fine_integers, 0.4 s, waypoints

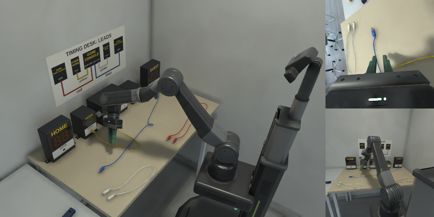R 639 131 86, -18 53 -83, 87 -31 -39, 18. Base. Camera 11 1055 1131, 28 -75 -60, -92 -38 4
63909,13055,8550,-21569,-13808,-1781,1799,0,0,0

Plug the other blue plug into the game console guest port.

63895,25614,7983,-20023,-15478,-486,1799,-7,3,0
